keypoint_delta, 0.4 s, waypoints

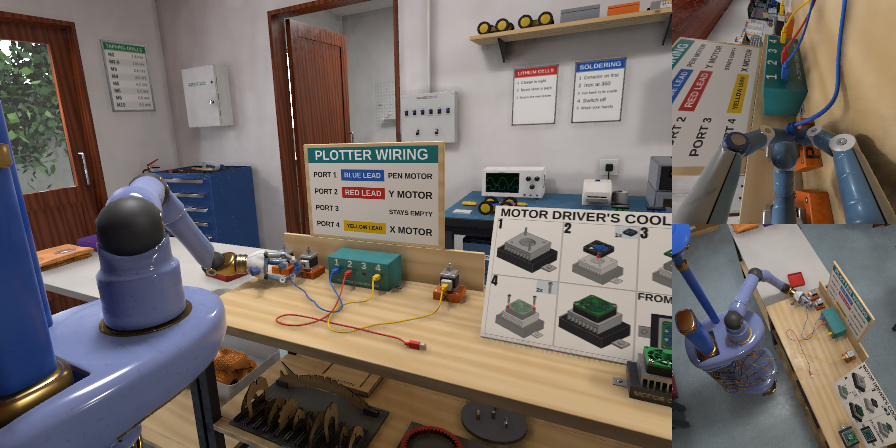R -149 432 1252, 99 10 6, -11 91 41, 13, tips 0 -4 141, 9 16 144, 18 -10 95. Base. Camera 485, -1 24 97, 100 6 0

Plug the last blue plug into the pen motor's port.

R503500502498512505501489495t500514490i488481490m500500500 B500500500
